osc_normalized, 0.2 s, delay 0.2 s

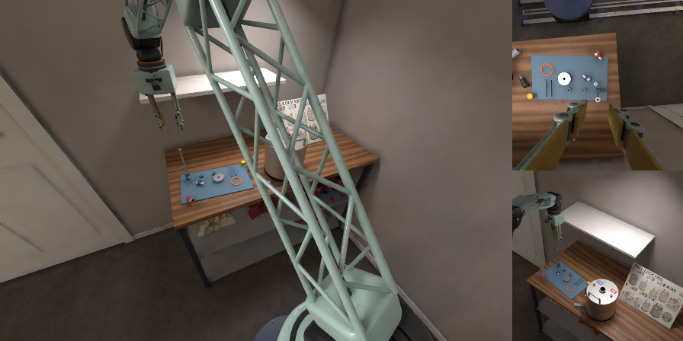R 881 202 312, 0 0 -100, 23 97 0, 46. Camera 57 176 722, 69 -31 -66, -41 -91 0

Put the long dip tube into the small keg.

[0.002, 0.001, -0.116, 0.000, 0.000, 0.000, 0.48]
